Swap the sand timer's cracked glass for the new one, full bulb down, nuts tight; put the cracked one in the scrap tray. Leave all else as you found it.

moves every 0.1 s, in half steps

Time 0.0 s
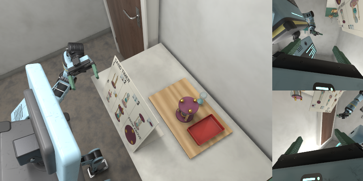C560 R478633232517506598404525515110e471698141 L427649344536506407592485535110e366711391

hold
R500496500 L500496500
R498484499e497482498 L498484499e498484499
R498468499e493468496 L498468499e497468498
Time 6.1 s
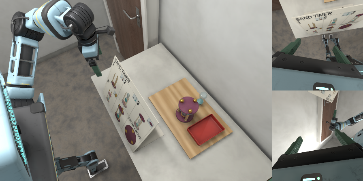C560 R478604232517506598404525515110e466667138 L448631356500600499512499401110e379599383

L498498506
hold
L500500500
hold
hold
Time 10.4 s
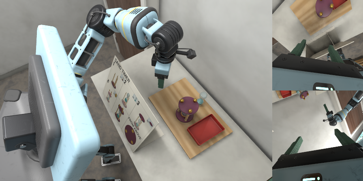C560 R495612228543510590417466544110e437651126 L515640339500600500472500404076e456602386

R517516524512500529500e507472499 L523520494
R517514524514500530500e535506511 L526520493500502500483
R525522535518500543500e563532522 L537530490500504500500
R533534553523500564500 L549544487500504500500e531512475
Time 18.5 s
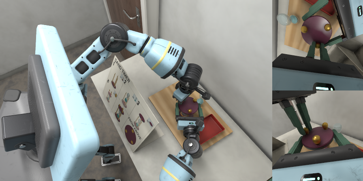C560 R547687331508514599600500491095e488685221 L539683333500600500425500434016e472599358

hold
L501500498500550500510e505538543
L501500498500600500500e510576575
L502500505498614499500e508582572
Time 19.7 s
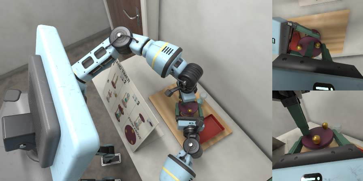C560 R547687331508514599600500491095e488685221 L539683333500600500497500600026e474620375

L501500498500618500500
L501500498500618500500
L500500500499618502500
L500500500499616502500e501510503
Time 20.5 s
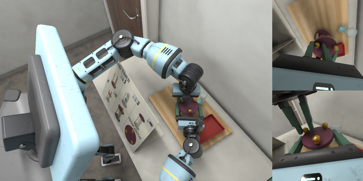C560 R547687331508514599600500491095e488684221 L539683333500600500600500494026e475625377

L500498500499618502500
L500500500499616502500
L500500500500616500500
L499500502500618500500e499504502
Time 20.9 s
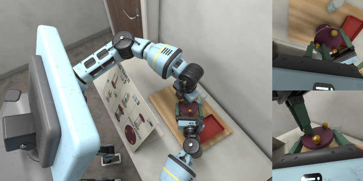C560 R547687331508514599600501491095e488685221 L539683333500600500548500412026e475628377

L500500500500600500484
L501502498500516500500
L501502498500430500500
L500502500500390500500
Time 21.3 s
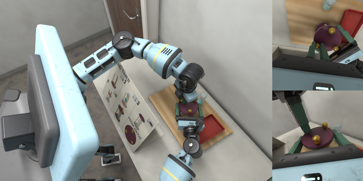C560 R547687331508514599600500491095e488684221 L539683333500600500543500410016e475627377

L500502500500382500500e498488499
L501502498500382500500
L499502497500382500490
L501502498500382500500
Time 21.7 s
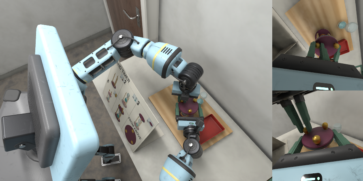C560 R547687330508514599600501491095e488685221 L538682333500600499599500489016e475625377

L502502496500384500500e502488496
L502502496502384501500
L502502496502384501500
L503502499501382498500e498484495
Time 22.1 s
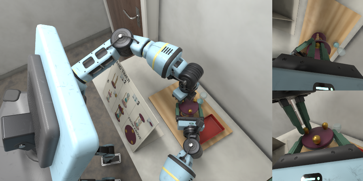C560 R547687330509514599600501491095e488684221 L538682333500600500571500570016e475623376

L503502499501382498500
L503502499501382498500
L503502499501382498500
L503502499501382498500e499482493
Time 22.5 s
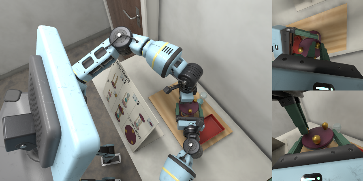C560 R547687330509514599600501491095e488685221 L538682333500600500502500600016e474620375

L504502500503382499500
L504502502503382499500
L502502501503384499500
L501502503502382501500e500480487
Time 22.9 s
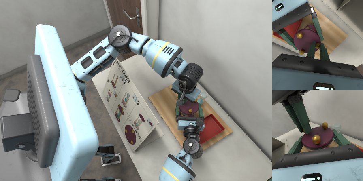C560 R547687330509514599600501491095e488684221 L539682332500600500417500555016e474617374

L501502503502382501500
L501502503502382501500
L501502503502382501500
L501504503502384501500
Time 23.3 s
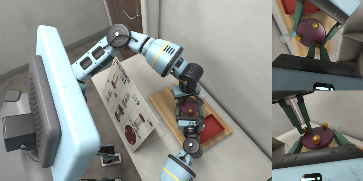C560 R547687331509514599600500491095e488685221 L539682332500600500405500470016e474613371

L499504502502390501500
L499504502502430501500
hold
hold
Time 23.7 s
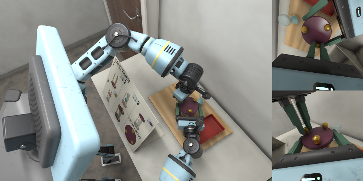C560 R547687331509514599600500491095e488685221 L539682332500600500425500434016e473611370

hold
L500500500500500500500
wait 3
L499502502500550500510
L499502502500600500500
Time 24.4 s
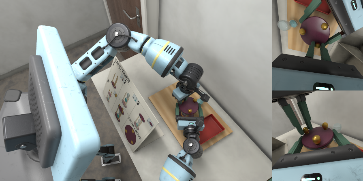C560 R547687331509514599600500491095e488685221 L539682333500600500411500455025e473611371

L499504502500616500500
L500502500500618500500
L500500500500616500500
L500500500499618502500e503512504
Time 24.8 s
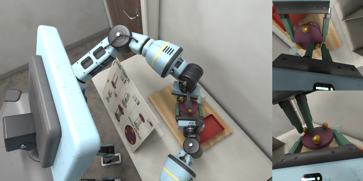C560 R547687331508514599600500491095e488685221 L539683333500600500409500541026e474616373

L500500500499618502500
L500500500500618500500
L499500502498616499500
L500500500498618499500
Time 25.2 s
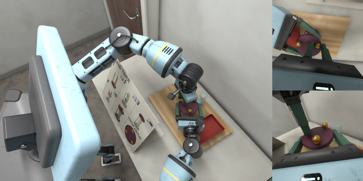C560 R547687331508514599600500491095e488685221 L539683333500600500475500597026e474619375

L500500500500616500500e501508503
L500500500500616500500
L500500500500616500500
L500502500499616502500
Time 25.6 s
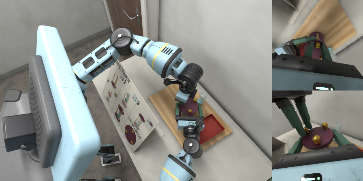C560 R547687331509514599600500491095e488685221 L539683333500600500550500587026e475622376

L500500500499616502500
L500500500498616499500e501506503
L500500500498618499500
L500500500500616500500
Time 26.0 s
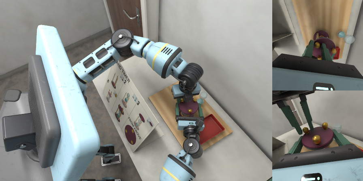C560 R547687331509514599600500491095e488685221 L539683333500600500600500505026e475624376

L500502500499618502500
L500500500499618502500
L500500500500618500500e499504502
L500498500498618499500
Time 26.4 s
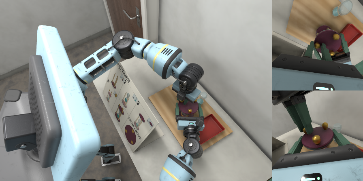C560 R547687331508514599600500491095e488685221 L539683333500600500566500425026e475627377

L500498500500616500500
L500500500500600500484
L500502500500518500500
L500500500500430500500e498490499
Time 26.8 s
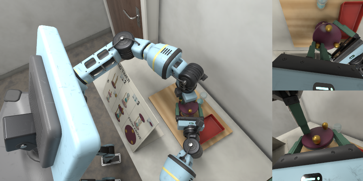C560 R547687331508514599600500491095e488685221 L539683333500600500534500406016e475629377

L500500500500390500500
L500500500500384500500
L500500500500382500500
L501500498502384501500e499486497
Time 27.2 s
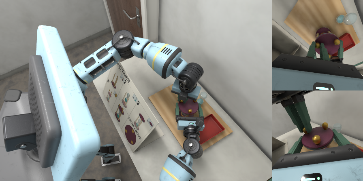C560 R547687331508514599600501491095e488685221 L539682333500600499594500467016e475627377

L501500498502384501500
L501500498501382498500
L501502498501382498500
L501502498500384500500e497486496
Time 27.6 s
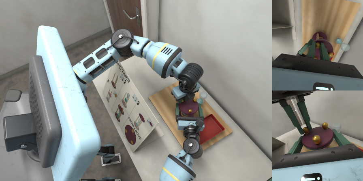C560 R547687330509514599600501491095e488685221 L538682333500600500585500553016e475624376

L501502498501384498500
L503502499501382498500
L503502499501382498500
L503502499501384498500e499482493
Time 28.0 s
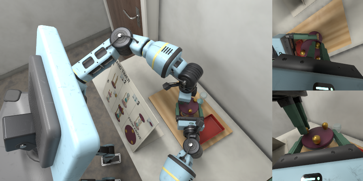C560 R547687330509514599600501491095e488685221 L538682333500600500513500599016e474622376

L503502499501382498500
L502502501502382501500
L502502501502382501500
L502502501503382499500
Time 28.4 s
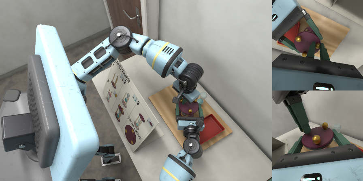C560 R547687330509514599600501491095e488684221 L538682332500600500431500572016e474618374

L502502501503384499500e498482490
L501502503501384498500
L501502503502384501500
L501502503502382501500
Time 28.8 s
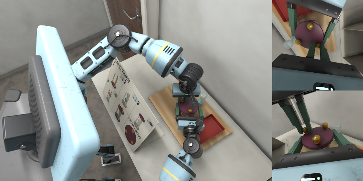C560 R547687331509514599600500491095e488685221 L539682332500600500400500492016e474615373

L500502500502382501500e498478486
L499502502503390499500
L499502502503434499500
L499502502500478500500
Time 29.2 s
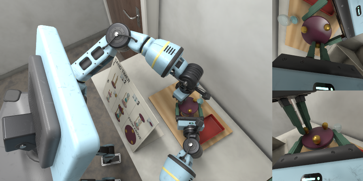C560 R547687331509514599600500491095e488685221 L539682333500600500425500434016e474611370

hold
hold
L500502500500550500510
L500502500500600500500
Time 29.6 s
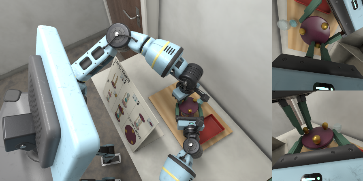C560 R547687331509514599600500491095e488685221 L539683333500600500411500455026e474612371

L500500500499618502500
L502498501499618502500
L502500501498618499500e503514506
L500500500498616499500
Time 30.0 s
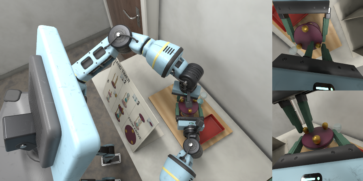C560 R547687331509514599600500491095e488685221 L539682333500600500409500541026e474616373

L498500499500616500500
L500500500500616500500
L500500500498618499500
L500500500498618499500e499508506
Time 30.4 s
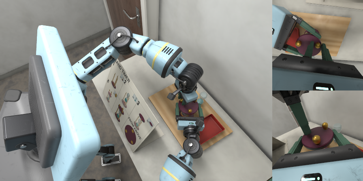C560 R547687331509514599600500491095e488685221 L539683333501600500475500597026e474620375

L500500500500616500500
L500500500500616500500
L500502500499618502500
L500500500499618502500
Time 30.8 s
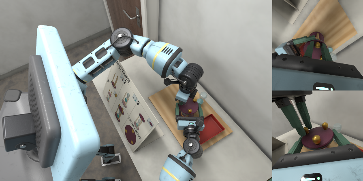C560 R547687331509514599600500491095e488685221 L539683333500600500550500587026e475622376

L500500500500616500500
L500498500498616499500e499504502
L500500500498618499500
L500500500500618500500
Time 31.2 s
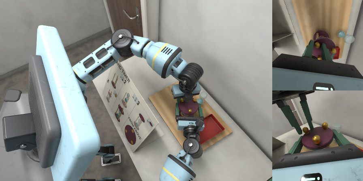C560 R547687331509514599600500491095e488685221 L539682333500600500600500504026e475624376

L500502500499616502500
L500500500499616502500
L500500500500616500500e503506499
L500500500500618500500
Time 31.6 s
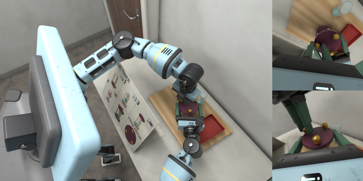C560 R547687331509514599600500491095e488685221 L539683333500600500566500425026e475627377

L500498500500618500500
L500500500500600500483
L500500500500518500500e500500500
L500500500500430500500
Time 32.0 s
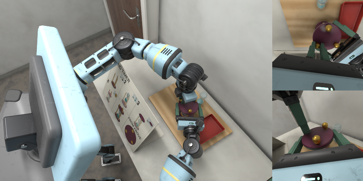C560 R547687331508514599600500491095e489685221 L539682333500600500534500406016e476629377

L500500500500390500500e498490499
L500500500500382500500
L500500500500382500500
L501500498500382500500e499486497
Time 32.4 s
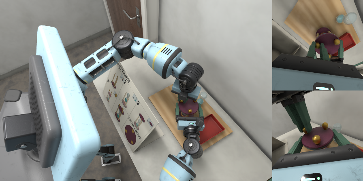C560 R547687330509514599600501491095e488685221 L539682333500600499594500467016e475627377

L501500498500382500500
L501500498503384499500
L501500498503382499500
L501500498501382498500e497484496
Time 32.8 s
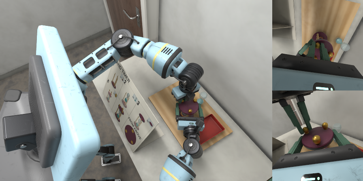C560 R547687330509514599600501491095e488685221 L538682333500600500585500553016e475624376

L501500498501382498500
L503500499501384498500
L503500499501384498500
L503500499501382498500e498486495
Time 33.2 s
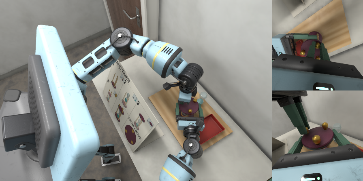C560 R547687330509514599600501491095e488685221 L538682333500600500513500599016e475622376

L502500501501382498500
L502500501501382498500
L502500501503382499500e501482489
L502500501503382499500
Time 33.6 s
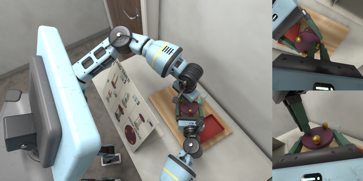C560 R547687330509514599600501491095e489685221 L538682332500600500431500572016e474618374

L502500501503384499500
L501500503502384501500
L501500503502382501500e500480487
L499500502502382501500
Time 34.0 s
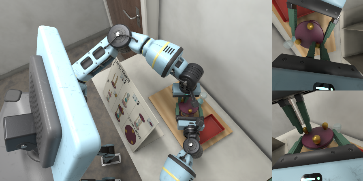C560 R547687331509514599600501491095e489685221 L539682332500600500400500502016e474615372

L499500502503382499500
L499500502502390501500
L500500500500434500500
L500500500500478500500
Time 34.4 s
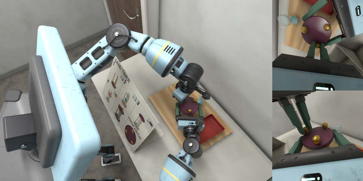C560 R547687331508514599600500491095e488685221 L539682333500600500424500435016e474612371

hold
hold
L500500500500550500510
L500500500500598500500
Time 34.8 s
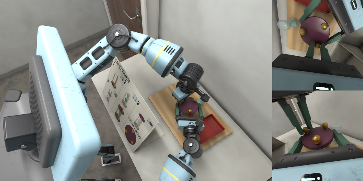C560 R547687331509514599600500491095e488685221 L539682333500600500411500455026e474613371

L502502501500616500500e503516508
L500500500500616500500
L500500500498618499500
L500500500499616502500
